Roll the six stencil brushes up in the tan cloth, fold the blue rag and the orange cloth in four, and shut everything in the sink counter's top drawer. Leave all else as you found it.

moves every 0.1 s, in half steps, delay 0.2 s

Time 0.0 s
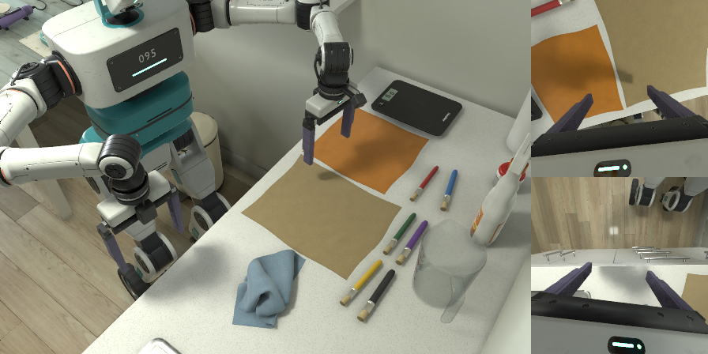C547 R430711395500600500573500568128e356655403 L528715471500600500427500432128e522662544

hold
B505500502
B518500508
B531500515
B536501517
B530501514
B515500507
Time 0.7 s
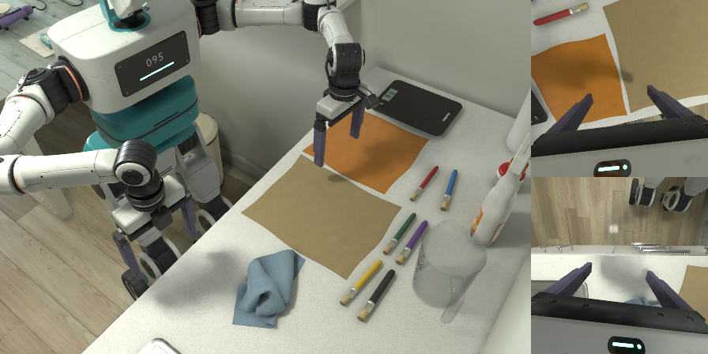C547 R440711389500600500571500570128e364655397 L536715468500600500429500430128e527662542

hold
B499500499
B501500500
B503500502
B504500503
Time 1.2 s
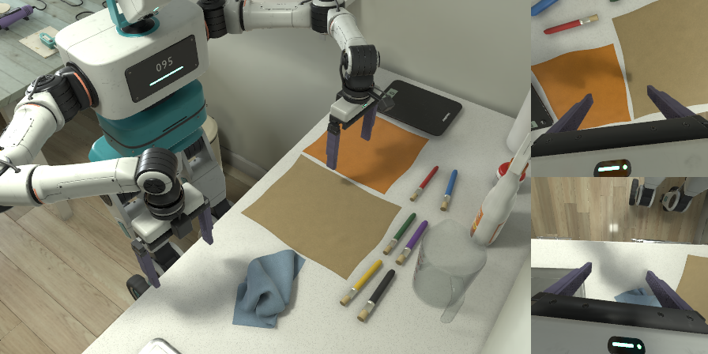C547 R447711386500600500570500572128e373655390 L541715466500600500430500428128e532662539

B505500502
B506500502
B508500503
B508500504
B508500504
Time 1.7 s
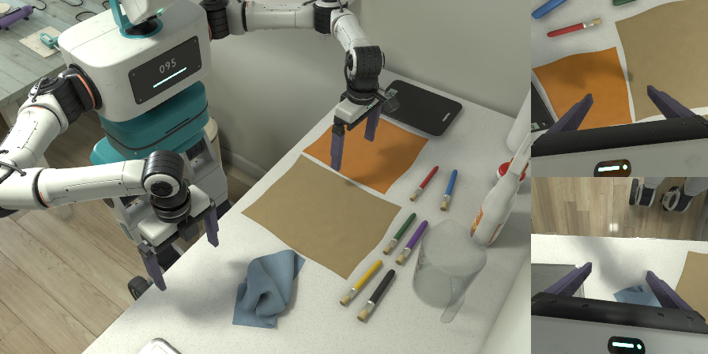C547 R450711384500600500569500572128e376655388 L544715466500600500431500428128e533662539

B509500504
B510500505
B510500505
B510500505
B510500505
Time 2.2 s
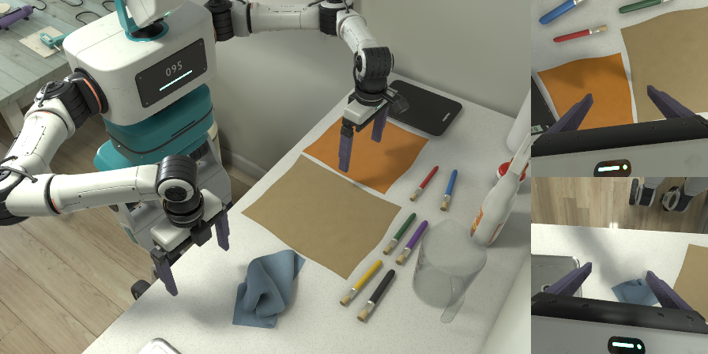C547 R456711381500600500568500574128e381655384 L549715465500600500432500426128e537662538

B510500505
B510500504
B511500504
B511500505
B510500505
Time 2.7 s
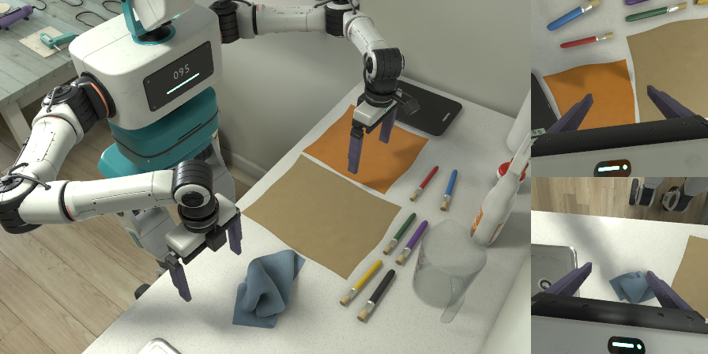C547 R463711378500600500566500575128e388655380 L554715463500600500434500425128e540662536

B509500505
B509500504
B508500504
B508500503
B507500503
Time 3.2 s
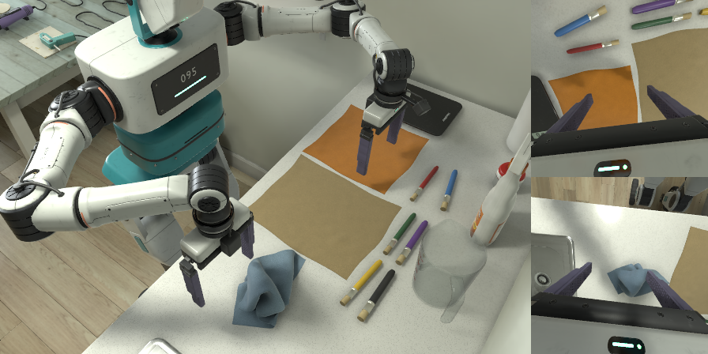C547 R469711376500600500565500576128e394655376 L559715462500600500435500424128e544662535

B506500503
B505500503
B504500502
B504500502
hold
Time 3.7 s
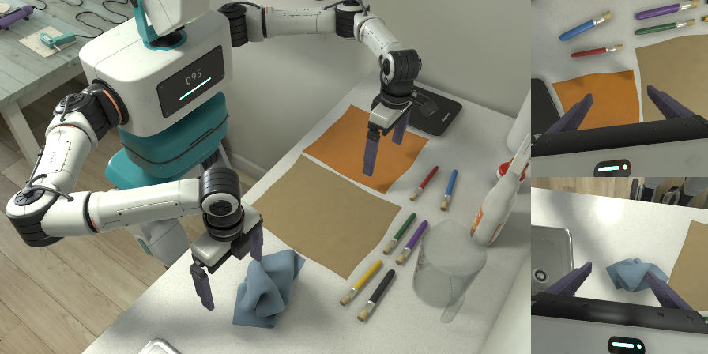C547 R473711374500600500564500577128e399655373 L562715462500600500436500423128e546662534

B502500501
hold
hold
hold
B501500500
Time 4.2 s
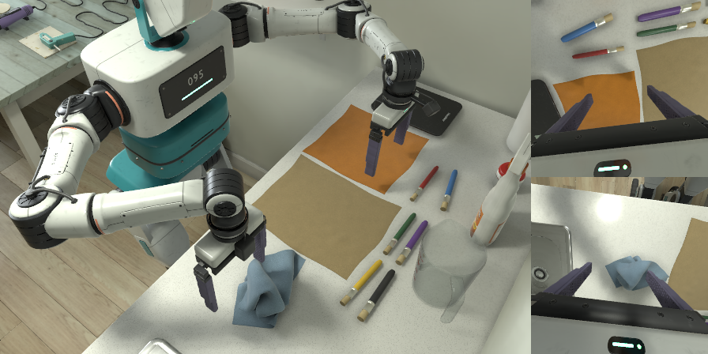C547 R475711374500600500564500577128e400655372 L563715461500600500436500423128e547662534

B502500501
B503500501
B503500501
B503500502
B504500502
B504500502
